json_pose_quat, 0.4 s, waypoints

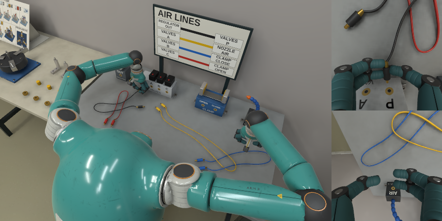R 409 -400 131, 31 -12 -94, 4 99 -11, 22, tips 0 -20 129, 12 19 131, -12 19 131. L 539 239 32, 2 -1 -100, 10 99 -1, 6, tips 0 12 128, 12 -10 129, -12 -11 130. Base. Camera -218 -293 943, 58 28 -76, 45 -89 2
{"right": {"position": [0.409, -0.400, 0.131], "rotation": [0.159, 0.010, 0.986, -0.058], "gripper": 0.022, "thumb": [0.000, -0.020, 0.129], "index": [0.012, 0.019, 0.131], "middle": [-0.012, 0.019, 0.131]}, "left": {"position": [0.539, 0.239, 0.032], "rotation": [0.009, 0.052, 0.999, -0.006], "gripper": 0.006, "thumb": [0.000, 0.012, 0.128], "index": [0.012, -0.010, 0.129], "middle": [-0.012, -0.011, 0.130]}, "base": [0.000, 0.000, 0.000]}

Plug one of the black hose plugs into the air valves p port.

{"right": {"thumb": [0.000, -0.021, 0.129]}, "left": {"position": [0.557, 0.243, 0.029], "gripper": 0.000, "thumb": [0.000, -0.003, 0.118], "index": [0.012, 0.002, 0.122], "middle": [-0.012, 0.003, 0.122]}, "base": [0.000, -0.001, 0.000]}
